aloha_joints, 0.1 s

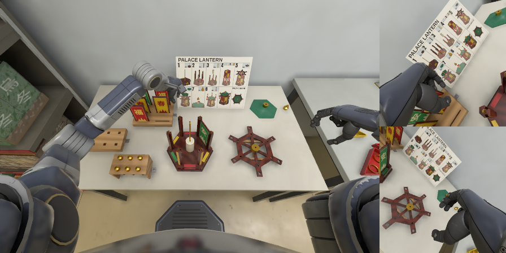R joints 94 48 -44 110 71 -104 -24, 348 -431 333, 0 1 -100, 97 26 1, 52, tips 15 13 124, 24 80 125, 7 80 125, -10 41 66, -21 39 59. L joints 29 58 -68 86 41 -70 21, 579 62 245, 2 -1 -100, -90 44 -3, 11, tips 15 -28 124, 15 -66 125, 6 -44 74, -10 -40 66, -21 -39 60. Torso joints 682. Base. Head 0 57. Camera 103 -1 750, 54 0 -84, 0 -100 0
[0.499, 1.006, -1.192, 1.506, 0.721, -1.219, 0.365, 0.12, 0.015, -0.028, 0.124, 0.015, -0.066, 0.125, 0.006, -0.044, 0.074, -0.010, -0.040, 0.066, -0.021, -0.039, 0.060, 1.647, 0.842, -0.775, 1.925, 1.246, -1.817, -0.413, 0.54, 0.015, 0.013, 0.124, 0.024, 0.080, 0.125, 0.007, 0.080, 0.125, -0.010, 0.041, 0.066, -0.021, 0.039, 0.059, 0.682, 0.000, 0.000, 0.000, 0.001, 1.001]

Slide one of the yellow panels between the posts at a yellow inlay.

[0.503, 1.026, -1.156, 1.391, 0.696, -1.204, 0.382, 0.11, 0.015, -0.027, 0.124, 0.015, -0.066, 0.125, 0.006, -0.043, 0.074, -0.010, -0.040, 0.066, -0.021, -0.039, 0.059, 1.647, 0.841, -0.776, 1.925, 1.245, -1.817, -0.413, 0.54, 0.015, 0.013, 0.124, 0.024, 0.080, 0.125, 0.007, 0.080, 0.125, -0.010, 0.041, 0.066, -0.022, 0.039, 0.059, 0.682, 0.000, 0.000, 0.000, 0.003, 0.998]
